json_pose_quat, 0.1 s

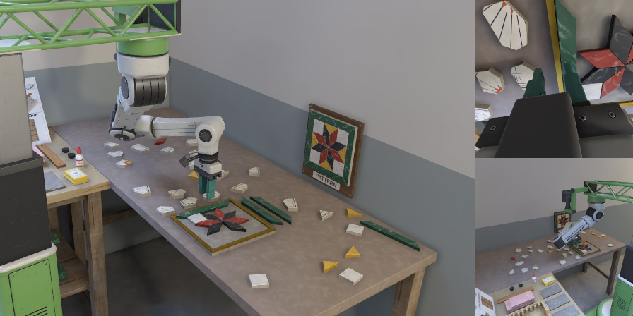R 565 -17 67, 0 0 -100, -6 -100 0, 32. Base. Camera -488 -1238 897, 64 66 -40, 73 -68 5
{"arm": {"position": [0.565, -0.017, 0.067], "rotation": [0.002, -1.000, 0.031, 0.001], "gripper": 0.032}, "base": [0.000, 0.000, 0.000]}

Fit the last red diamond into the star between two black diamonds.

{"arm": {"position": [0.601, 0.018, 0.073], "rotation": [0.002, -1.000, 0.005, 0.001], "gripper": 0.047}}
